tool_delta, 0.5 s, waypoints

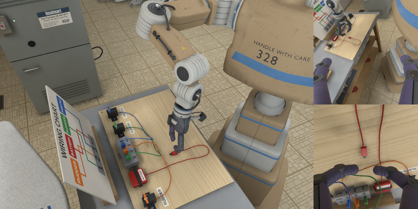R 43 724 497, -16 98 -15, 18 -12 -97, 24, tips 0 -20 130, 0 20 130. L 473 488 430, -71 58 39, 62 26 74, 126, tips 0 75 146, 0 -74 147. Base. Camera 779, -2 72 69, 100 2 0

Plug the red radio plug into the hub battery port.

R508498522510482481501i500500500 L500500500 B500500500
